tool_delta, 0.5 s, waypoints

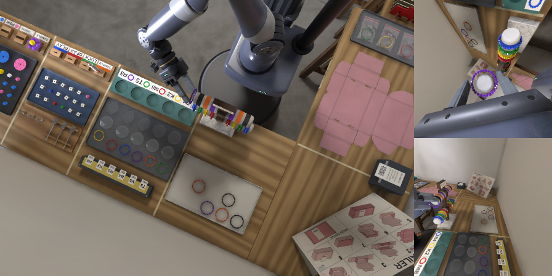R -67 845 215, 51 46 -73, 29 71 65, 62. Base. Camera 1108, -1 100 7, 100 1 0

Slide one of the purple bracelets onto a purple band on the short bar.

R474499530500500500495
